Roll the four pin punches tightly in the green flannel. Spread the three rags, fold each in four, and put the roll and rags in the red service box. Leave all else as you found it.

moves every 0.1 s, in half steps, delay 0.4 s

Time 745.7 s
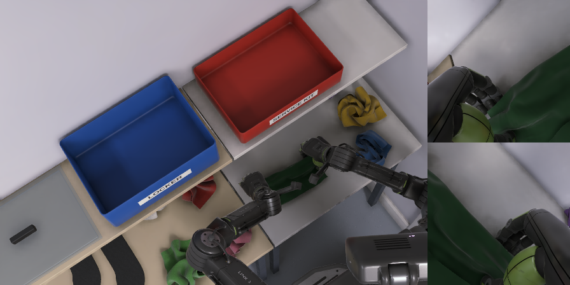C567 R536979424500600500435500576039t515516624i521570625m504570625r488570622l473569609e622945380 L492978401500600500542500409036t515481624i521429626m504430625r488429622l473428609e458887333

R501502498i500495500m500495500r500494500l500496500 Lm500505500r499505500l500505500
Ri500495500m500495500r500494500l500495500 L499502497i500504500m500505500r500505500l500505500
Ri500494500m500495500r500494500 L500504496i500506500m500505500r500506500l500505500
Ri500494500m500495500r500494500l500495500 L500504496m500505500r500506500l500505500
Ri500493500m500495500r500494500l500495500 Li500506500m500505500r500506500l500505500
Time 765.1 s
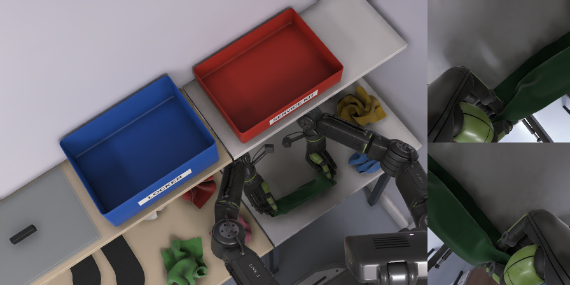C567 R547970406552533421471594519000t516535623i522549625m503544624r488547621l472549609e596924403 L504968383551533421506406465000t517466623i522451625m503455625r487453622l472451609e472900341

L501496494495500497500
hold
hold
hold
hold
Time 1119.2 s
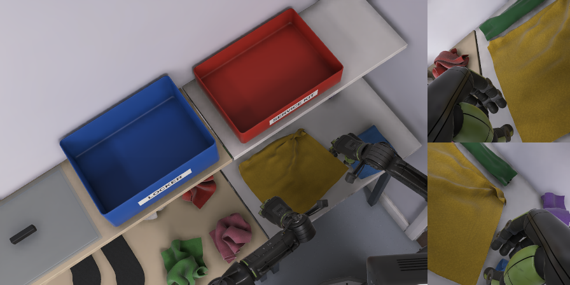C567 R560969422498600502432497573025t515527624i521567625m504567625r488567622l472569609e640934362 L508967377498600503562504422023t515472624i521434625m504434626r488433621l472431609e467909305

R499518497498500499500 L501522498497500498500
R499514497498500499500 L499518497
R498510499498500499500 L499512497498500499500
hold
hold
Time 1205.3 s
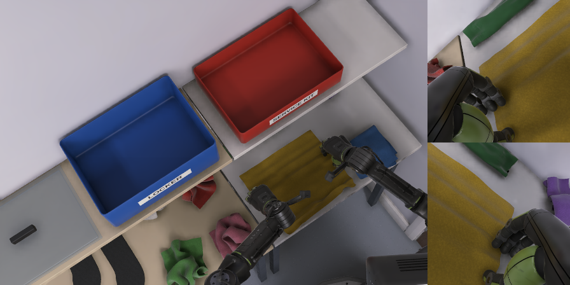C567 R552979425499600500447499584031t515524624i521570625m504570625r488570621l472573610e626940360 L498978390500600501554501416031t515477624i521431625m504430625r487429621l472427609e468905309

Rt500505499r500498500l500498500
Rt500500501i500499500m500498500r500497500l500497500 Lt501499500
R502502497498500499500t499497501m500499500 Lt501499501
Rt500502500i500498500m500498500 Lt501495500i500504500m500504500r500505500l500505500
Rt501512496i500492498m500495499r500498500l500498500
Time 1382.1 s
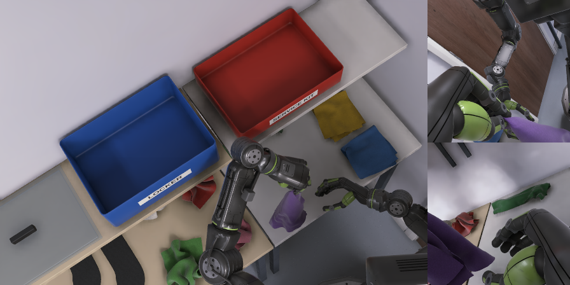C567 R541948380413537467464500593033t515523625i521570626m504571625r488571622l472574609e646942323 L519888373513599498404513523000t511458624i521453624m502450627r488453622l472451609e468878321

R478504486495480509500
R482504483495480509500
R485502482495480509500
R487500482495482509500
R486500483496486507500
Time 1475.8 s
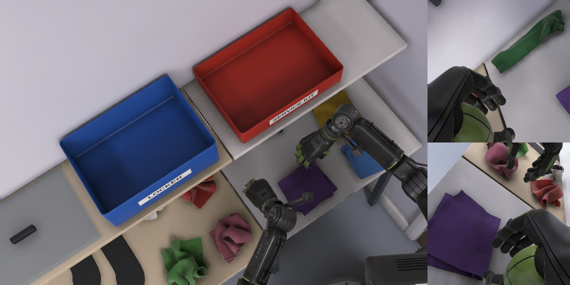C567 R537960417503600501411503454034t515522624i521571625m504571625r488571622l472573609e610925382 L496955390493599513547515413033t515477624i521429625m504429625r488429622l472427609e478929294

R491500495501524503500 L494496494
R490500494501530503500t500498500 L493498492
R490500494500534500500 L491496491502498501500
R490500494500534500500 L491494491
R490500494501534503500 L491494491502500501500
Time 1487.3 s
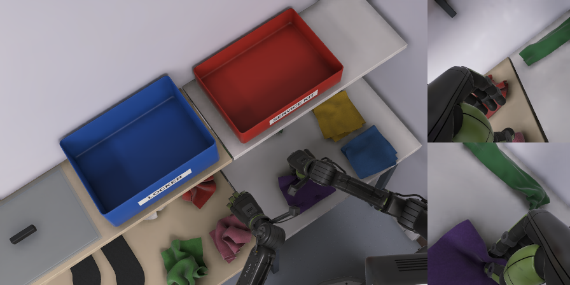C567 R524977413502600497444504582000t517533624i522550625m502546625r488547622l473549609e607938364 L483951379487597521553525419033t515477624i521429625m504429625r488429622l472427609e471928280

R502456488509500505500 L485490482502496501500
R505456487509500505500 L486490481501496503500e487490486
R506456485508500507500 L487492482
R504456484508500507500 L487492482500496500500
R503456486509500505500 L487492482502496501500
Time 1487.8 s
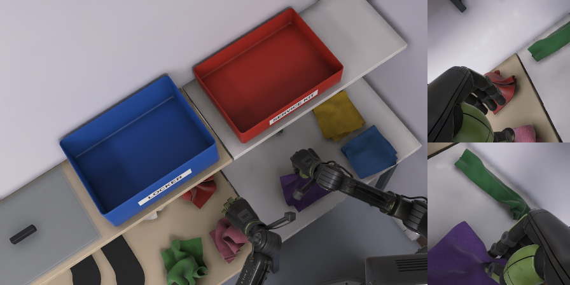C567 R525965411496600506444493582000t517534624i522550626m502546625r488547622l473549609e610939363 L479949375486597521555526420033t515477624i521429625m504429625r488429622l472427609e469927276

R503456486509500505500 L486492481
R505456487509500508500 L486492483502498501500
R504464489506500506500 L489492487
R504474493505500503500 L492494489500498500500
R502486497 L497496494
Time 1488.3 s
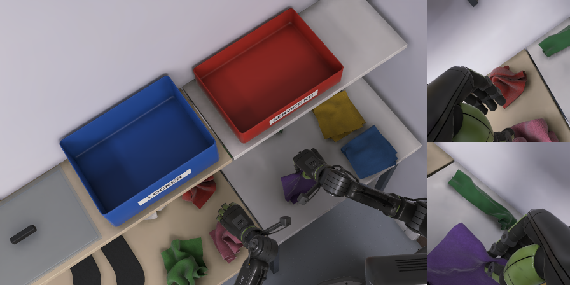C567 R526953407491599514444483581000t517534624i522550626m502546625r488547622l473549609e612940362 L475947370484596522557527423033t515477624i521429625m504429625r488429622l472427609e466925271

R502496497
hold
hold
hold
hold
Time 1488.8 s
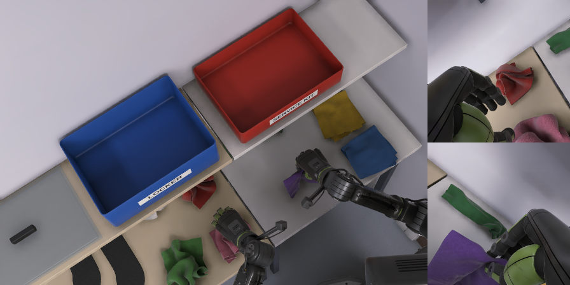C567 R526945406487597520445476580000t517534624i522550626m502546625r488547622l473549609e612940362 L472946367484596522558527424033t515477624i521429625m504429625r488429622l472427609e465924268

L503498499
L504498500
hold
hold
hold
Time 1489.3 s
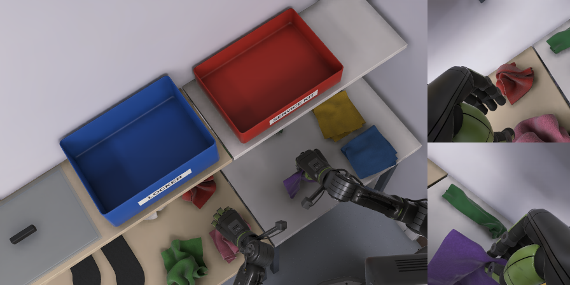C567 R526945405487597520445476580000t517534624i522550626m502546625r488547622l473549609e612940362 L472946367484596522558527424033t515477624i521429625m504429625r488429622l472427609e465924268

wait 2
R501484498502500501500
R498468495503500502500
R497450494507500504500e487492515
R496436491508500507500e482488520
R498432492508500507500
R496432491510500506500
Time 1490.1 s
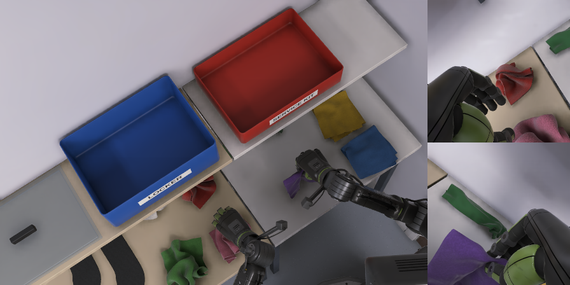C567 R526944405486597520445476580000t517534624i522550626m502546625r488547622l473549609e612940362 L472946367484596522558527424033t515477624i521429625m504429625r488429622l472427609e465924268

R496434491510500506500
R494432490508500507500
R496432491508500507500
R496432491509500505500e470478525
R496432491509500505500e479466541
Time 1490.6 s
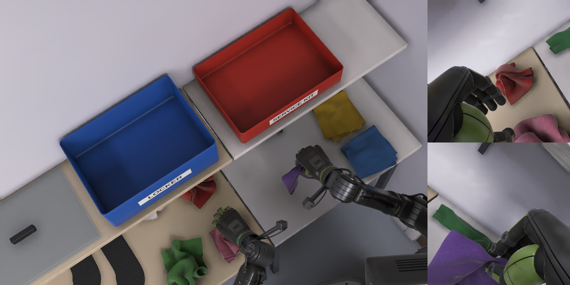C567 R524928404482594528447467578000t517534624i522550626m502546625r488547622l473549609e607937367 L472946367484596522558527424033t515477624i521429625m504429625r488429622l472427609e465924268

R495434493509500508500e481462542
R497434494509500508500e475466532
R495432493510500506500e475460532
R492432493510500506500e479452538
R493434496509502508500e477456533
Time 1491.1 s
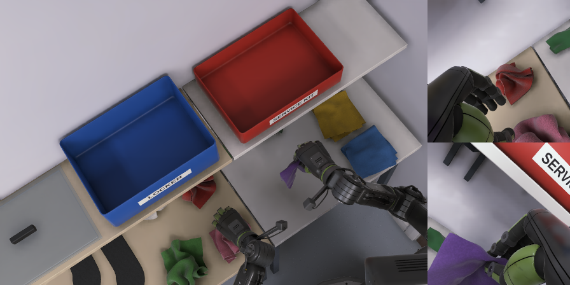C567 R522911402477591534448459575000t517534624i522550626m502546625r488547622l473549609e599931373 L472946367484596522558527424033t515477624i521429625m504429625r488429622l472427609e465924268

R493434496511502509500e475460528
R493432496511502509500e482450531
R492432498511502509500e482448529
R492434498511502509500
R493434496512500507500
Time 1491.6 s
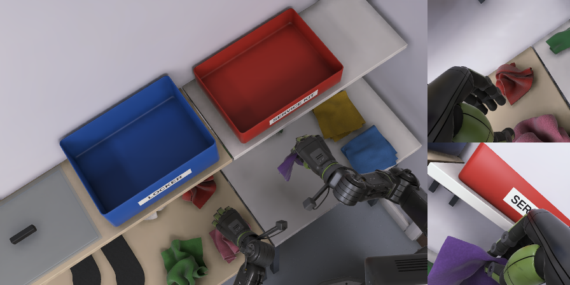C567 R520891401471585544452447570000t517534624i522550626m502546625r488547622l473549609e592920383 L472946367484596522558527424033t515477624i521429625m504429625r488429622l472427609e465924268

R493432496512500507500
R493434496511502509500
R493436496511502509500
R495448497510500506500
R498462499507500504500
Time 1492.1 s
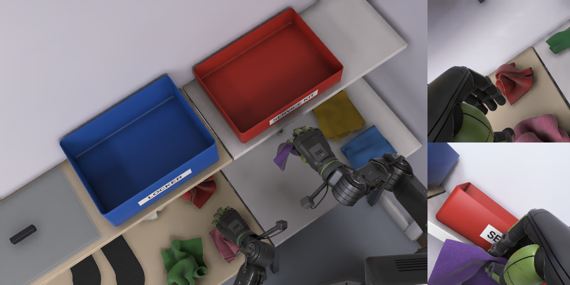C567 R517875401466578552457438565000t517534624i522550626m502546625r488547622l473549609e586907389 L472946367484596522558527424033t515477624i521429625m504429625r488429622l472427609e465924268

R500480500
R503492499
hold
hold
hold
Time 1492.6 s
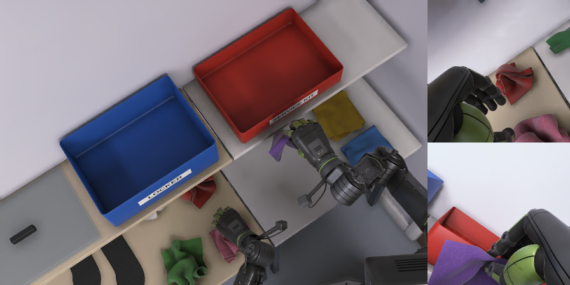C567 R514859401462570560462429559000t517534624i522550626m502546625r488547622l473549609e580899390 L472946367484596522558527424033t515477624i521429625m504429625r488429622l472427609e465924268

hold
hold
R505500498
hold
hold
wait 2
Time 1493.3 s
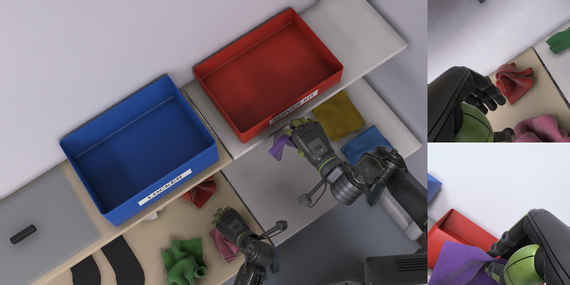C567 R514857401462570560462428559000t517534624i522550626m502546625r488547622l473549609e580898390 L472946367484596522558527424033t515477624i521429625m504429625r488429622l472427609e465924268

hold
R496496507498502499500
R491494516497500498500e500488504
R484492525493500496500e506472515
R480490532490500494500e506462517
R479490537488500493500e508458518
R479490537489500496500e509456517
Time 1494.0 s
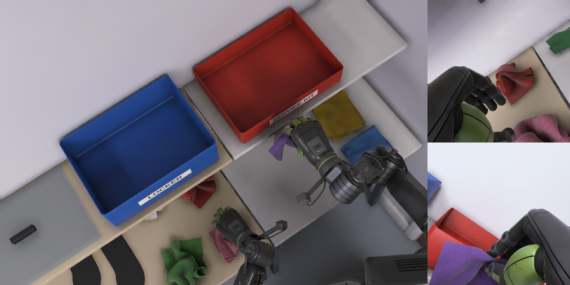C567 R513857402462571560462429560000t517534624i522550626m502546625r488547622l473549609e579898390 L472946367484596522558527424033t515477624i521429625m504429625r488429622l472427609e465924268

R479492534490500494500e508460514
R479494534490500494500e506464510
R479498534490500494500e504462509
R479500537488500493500e509464509
R479502537488500493500e505460507
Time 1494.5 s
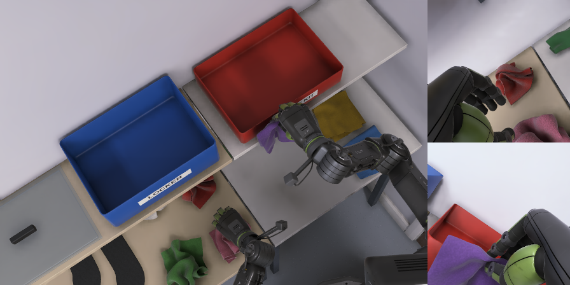C567 R507856411467578553458438566000t517534624i522550626m502546625r488547622l473549609e581888395 L472946367484596522558527424033t515477624i521429625m504429625r488429622l472427609e465924268

R479502537490500494500e506466506
R479506537490498494500e497476501
R480504535490498494500
R480508535488500493500
R479508534490500494500
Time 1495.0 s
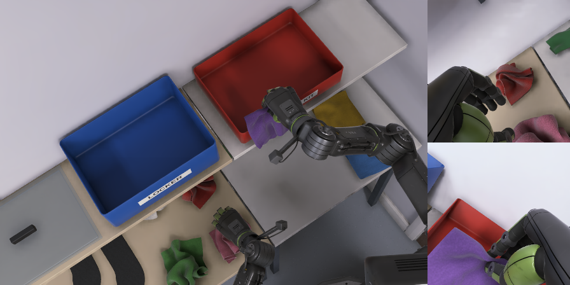C567 R501857420472585544455448572000t517534624i522550626m502546625r488547622l473549609e583877397 L472946367484596522558527424033t515477624i521429625m504429625r488429622l472427609e465924268

R480512532491500495500
R482516531493500496500
R484518532493500496500
R484520532493500496500
R483520530495500497500
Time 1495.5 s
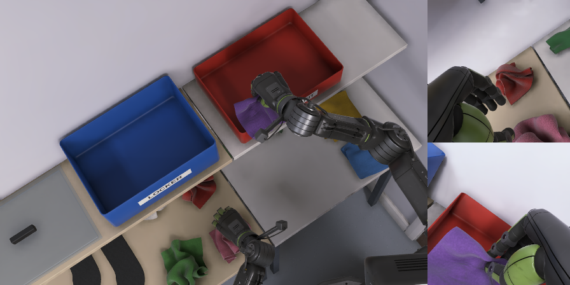C567 R495860430478591534451459577000t517534624i522550626m502546625r488547622l473549609e579871396 L472946367484596522558527424033t515477624i521429625m504429625r488429622l472427609e465924268

R483520527495500497500
R487516523495500497500
R493510517
hold
R502498501500500500500
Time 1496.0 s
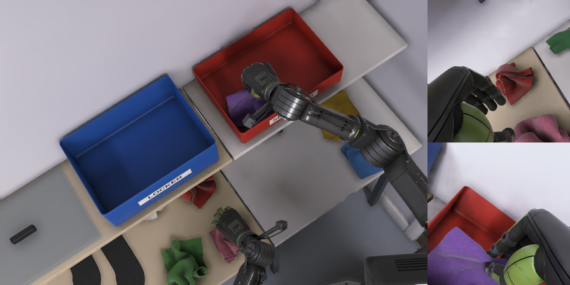C567 R489866440483595527449468580000t517534624i522550626m502546625r488547622l473549609e574869393 L472946367484596522558527424033t515477624i521429625m504429625r488429622l472427609e465924268

hold
hold
hold
hold
R504500500
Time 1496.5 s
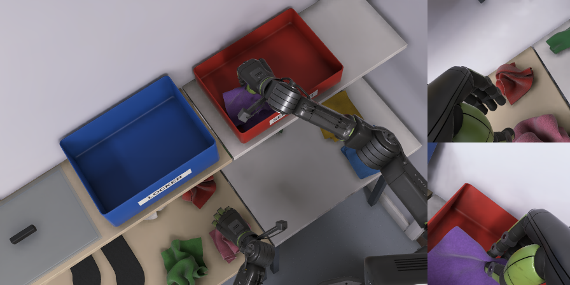C567 R487869443484596525449470581000t517534624i522550626m502546625r488547622l473549609e571867391 L472946367484596522558527424033t515477624i521429625m504429625r488429622l472427609e465924268

R503502504
R499504506
R498504508
R499504506502500501500
R499504506
R501504507
R501504507
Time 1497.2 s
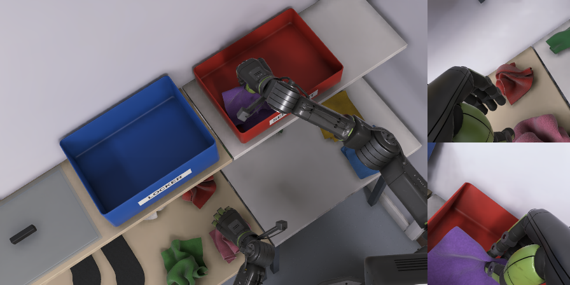C567 R486870444484596525449470581000t517534624i522550626m502546625r488547622l473549609e571867391 L472946367484596522558527424033t515477624i521429625m504429625r488429622l472427609e465924268

R500504504
R500506504
R499506506502500501500
R499506506
R500506504
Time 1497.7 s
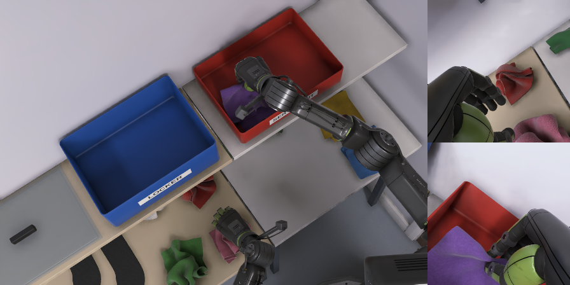C567 R485871446484595526449470581000t517534624i522550626m502546625r488547622l473549609e570867391 L472946367484596522558527424033t515477624i521429625m504429625r488429622l472427609e465924268

R502506505
R502506505
R501506503
R501508503
R500508504
